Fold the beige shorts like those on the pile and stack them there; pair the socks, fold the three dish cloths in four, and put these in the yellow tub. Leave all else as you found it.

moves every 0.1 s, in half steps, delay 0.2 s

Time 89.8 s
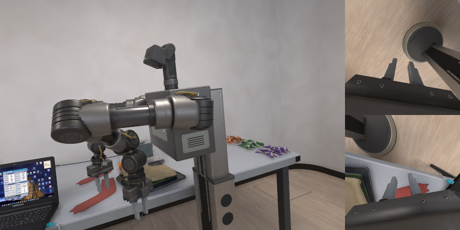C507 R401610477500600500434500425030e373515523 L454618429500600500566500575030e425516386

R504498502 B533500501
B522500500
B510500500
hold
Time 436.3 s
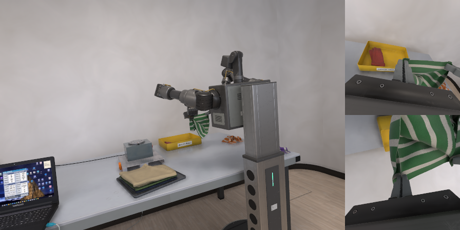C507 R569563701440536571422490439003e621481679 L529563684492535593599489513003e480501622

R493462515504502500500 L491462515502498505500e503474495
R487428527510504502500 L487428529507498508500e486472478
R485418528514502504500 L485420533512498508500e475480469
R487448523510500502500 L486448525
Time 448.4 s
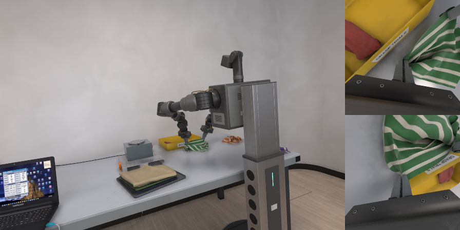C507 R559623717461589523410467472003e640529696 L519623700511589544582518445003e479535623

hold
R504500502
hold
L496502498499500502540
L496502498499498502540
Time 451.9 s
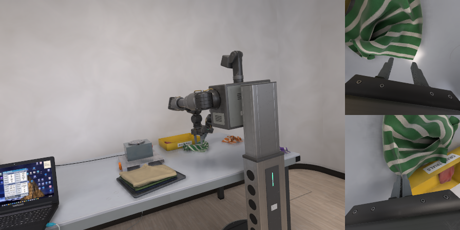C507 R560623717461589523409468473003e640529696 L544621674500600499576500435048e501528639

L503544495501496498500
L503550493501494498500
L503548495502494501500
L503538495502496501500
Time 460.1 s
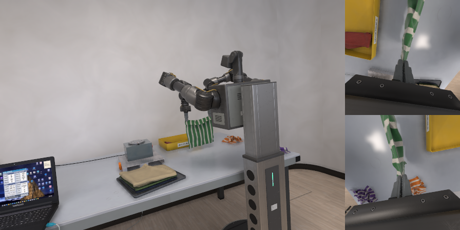C507 R577568695500600500461500592003e636482686 L522569672499600500538500408003e491481622

hold
hold
hold
hold
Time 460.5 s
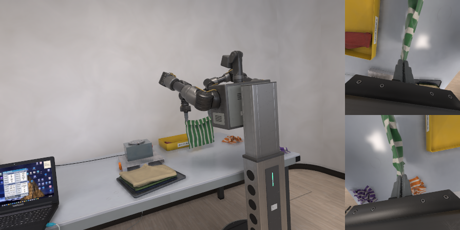C507 R577568695500600500461500592003e636482686 L523569672499600500538500408003e491481622

hold
R492506523 L490504522
R484514543 L479510545
R480524557 L474522556
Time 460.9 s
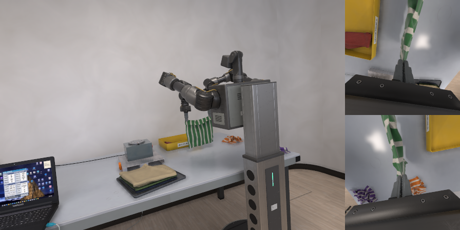C507 R576568695500600500461500592003e636482686 L522569672499600500538500408003e491481622

R483532552 L476530551499500497500
R490540526 L488536525
R503542495 L500540496
R515544463 L515544463
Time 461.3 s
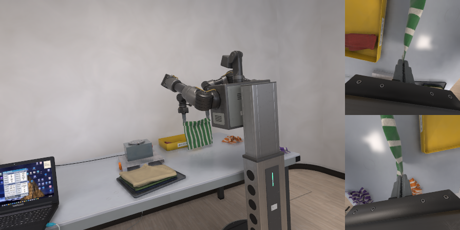C507 R573574706500600500461501592003e630487686 L518574683501600499538499408003e495485627

R523544447 L523546447502498501500
R524548443e522518515 L524548443
R523548447 L523548447
R522548448 L522548448
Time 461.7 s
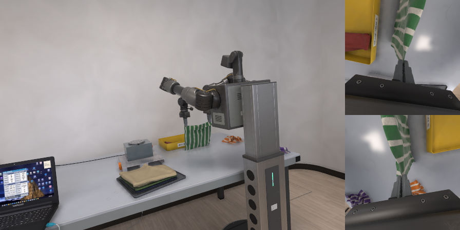C507 R576583698500600500461500592003e633492689 L521583675500600500539500408003e491490627

R522548448 L522546448
R522546448 L520548448
R522548448 L522548448
R521548450 L522548448
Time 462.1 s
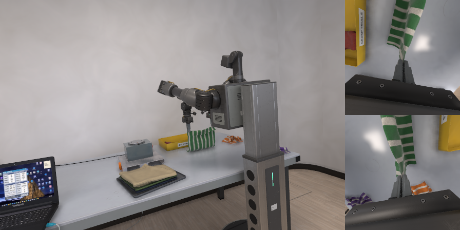C507 R580593688500600500461500592003e636497692 L525593665500600500539500408003e487496626

R521550450 L521548450
R520550452 L518550451e497528505
R521550450 L520550452
R521550450 L521550450
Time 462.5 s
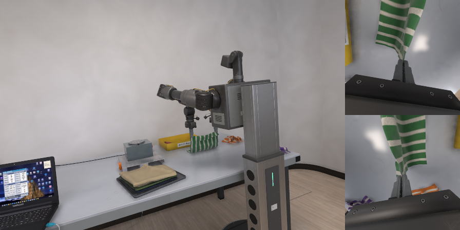C507 R584603678500600500461500592003e636504694 L529603655500600500539500408003e485502626

R521548450e487534500 L520548452
R521550450e485538500 L521550450
R520550452e480540495 L521552450
R520550452 L521550450
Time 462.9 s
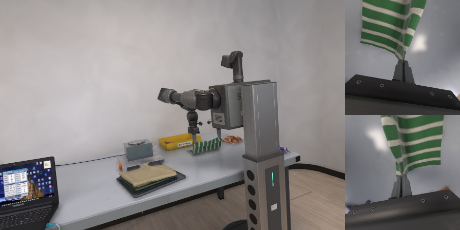C507 R589614667500600500461500592003e633513694 L534614644500600500539500408003e485511628

R521548450 L521548450
R523546447 L522544448
R523544447 L523544447
R523542445 L523542445
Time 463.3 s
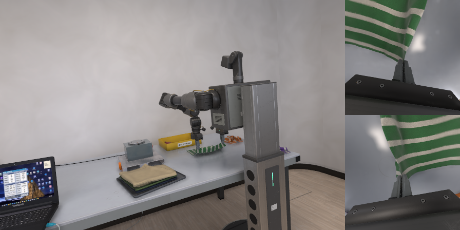C507 R593624657500600500461500592003e630523693 L538624634500600500539500408003e487522631

R521538446 L523538447
R519530454 L517530453
R513520467 L513520467
R508508484 L508510484
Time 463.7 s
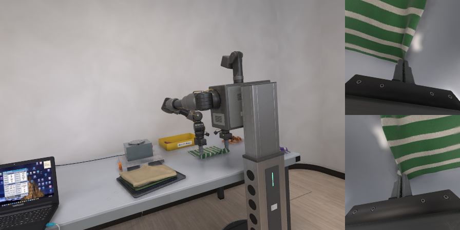C507 R597631647500600500461500592003e626530692 L542631624500600500539500408003e490529632

L503504495
hold
R500500500
hold
R499502502 L500500500
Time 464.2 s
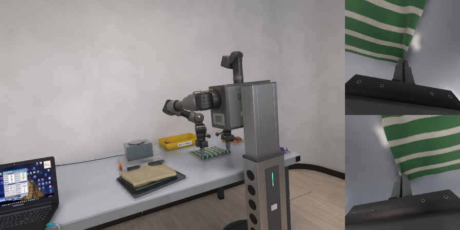C507 R599633644500600500461500592003e624534690 L544633621500600500539500408003e491533633

R497506505 L498504504
R496510509 L497510507
R494514513 L492514512
R492516516 L491516514500502500500
R492514518 L492514516
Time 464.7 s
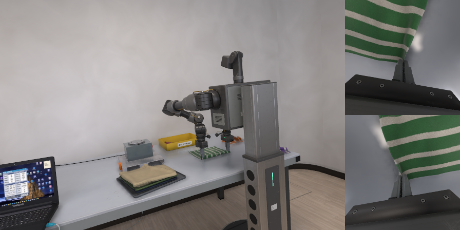C507 R598635646500600500461500592003e625535691 L543635623500600500539500408003e491534632

R493512515 L495512515e496498498
R494508513 L496508514e498496499
R498504508 L496504509
hold
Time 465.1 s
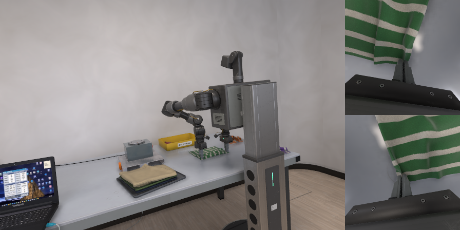C507 R597637648500600500461500592003e627536691 L541637625500600500538500408003e490535631

hold
L500502500
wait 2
R500502500
hold
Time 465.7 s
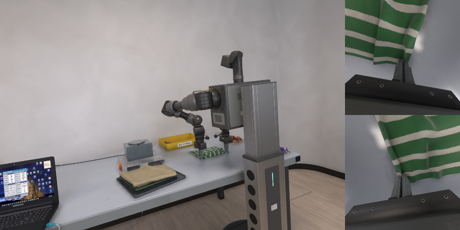C507 R596638649500600500461500592003e627536691 L541637626500600500538500408003e489535631

hold
L500502500
hold
R500502500
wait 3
R500502500500500500540 L500502500500500500540
R500502500500500500540 L500502500500500500540
R500500500500500500540 L500502500500500500540
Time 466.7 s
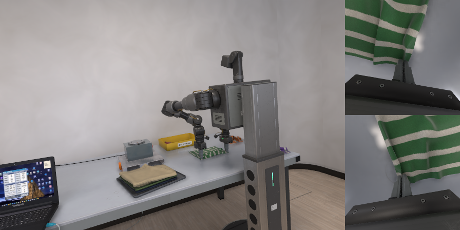C507 R596638649500600500461500592003e627537691 L541637626500600500538500408003e489535631

R500500500500500500534
hold
R500500500
hold
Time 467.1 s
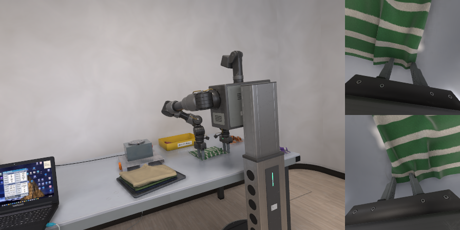C507 R596638649500600500461500592043e627537691 L541638626500600500538500408049e489535631

R500500500
R500502500 L500502500
R500504500 L500504500
hold
R500502500 L500502500
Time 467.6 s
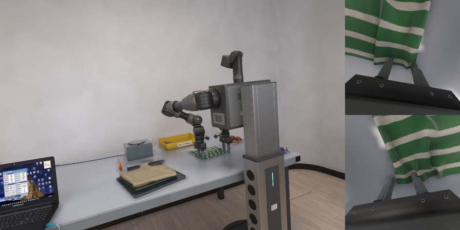C507 R596638649500600500461500592048e627537691 L541638626500600500538500408049e489536631

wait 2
R501502498 L501502498
R503502495 L503502493
R506502487 L506502487
R510502478 L507502479
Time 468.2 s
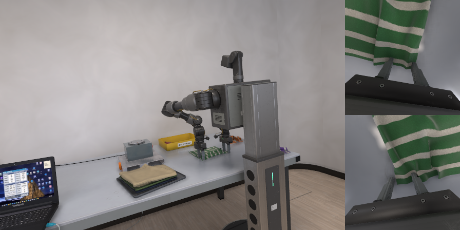C507 R596639649500600500461500592048e627537691 L541638626500600500538500408048e489536631

R513502473 L509502476
R514502469 L511502472499498502500
R514502469 L512502470
R514502469 L511502472
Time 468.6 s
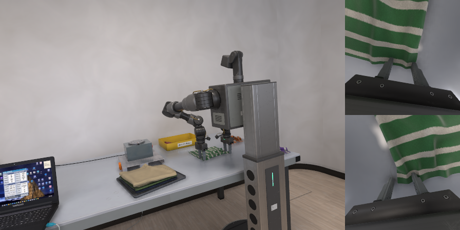C507 R598639645500600500461499592048e626538690 L543638622500600500538500408048e490537632

R513502471 L511502472
R511502476 L508502477
R508502484 L506502483
R504502491 L502502490
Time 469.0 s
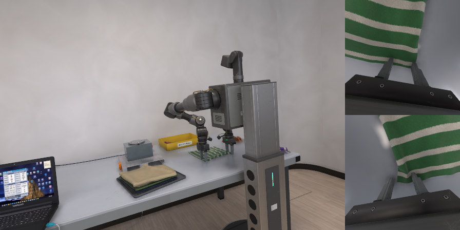C507 R601639640500600500461499592048e623540689 L545638617500600500539500408048e493539633

R503502495
hold
hold
hold
R501486498498502499500 L500486500
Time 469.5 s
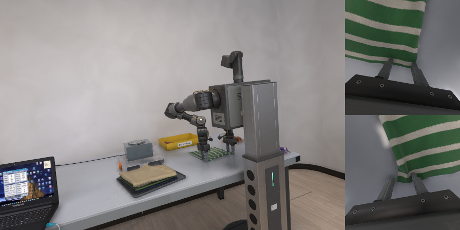C507 R601639638500600500461499592048e622541688 L546638615500600499539500408048e495540634

R499468497 L499470502
R497456503498500499500 L499458506502502501500
R492454512 L500456515
R488462536 L494460537
R482470558 L490470559
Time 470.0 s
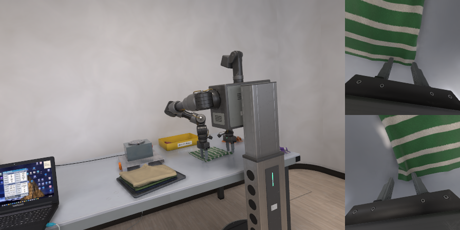C507 R601633638500600500462500592048e622537689 L546633615500600500539500408049e495535635

R480484568 L486484568
R477492569e534474516 L483492569e481474489
R478502567 L479500565e480480491
R478506562 L477506560501500498500
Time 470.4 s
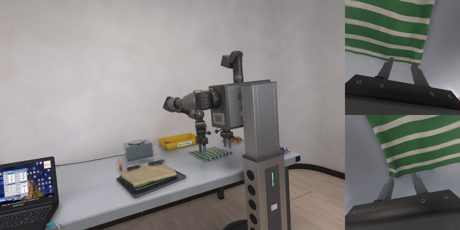C507 R598627648500600499462501592048e628529692 L544627625499600500538500408049e492527634

R482510549 L478510547
R486510535 L484508534
R493508519 L491506520
R499502506
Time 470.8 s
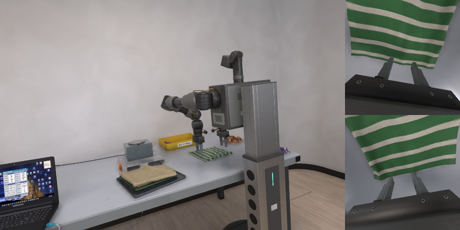C507 R594628660501600499461501592048e633527694 L539628637500600500538500408049e489525632

hold
hold
hold
R497508501 L496508498
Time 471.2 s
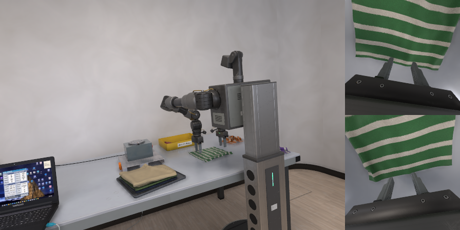C507 R593629662500600499461501592048e633527695 L538629640500600500538500408049e488525631

R497518503 L494518499
R494528504 L488528501
R493532506 L486532502
R493528506502500501500 L487530500
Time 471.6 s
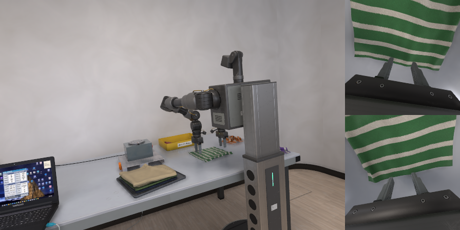C507 R592630663500600499461501592048e633529694 L538630640500600500538500408049e488526631

R494520504 L490522498
R497510501
L498502499
hold
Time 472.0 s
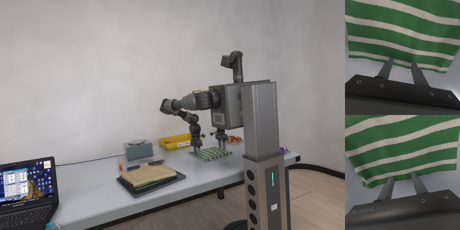C507 R591636664500600500462500592048e632533694 L535636640500600500538500408049e486531630

hold
R500502500 L500502500
R500506500 L500506500
R500510500 L502510501500498500500
R500512500 L502512501
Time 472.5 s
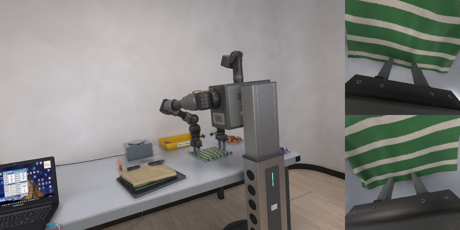C507 R591636664500600500462500592048e632534694 L535636640500600500538500408049e486531629

R500512500 L501514503
R500510500 L499510502
R500508500 L499510502
L500508500
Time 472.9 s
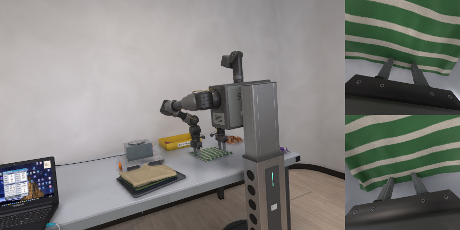C507 R591638664500600500461500592048e632535693 L535638640500600500539500408049e486533629

L500506500
R500506500
hold
R500504500
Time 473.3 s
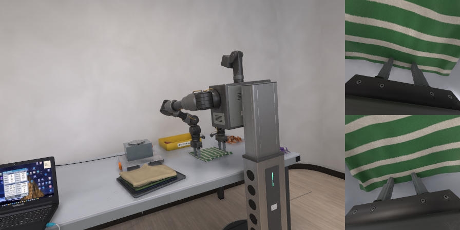C507 R591638664500600500461500592048e632535693 L535638640500600500539500408049e486533629

L499504502
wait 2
R500504500500500500490 L500504500500500500490
R500504500500500500490 L500504500500500500490
R500506500500500500490 L500506500500500500490
R500506500500500500490 L500506500500500500490
R500504500500500500490 L500504500500500500490
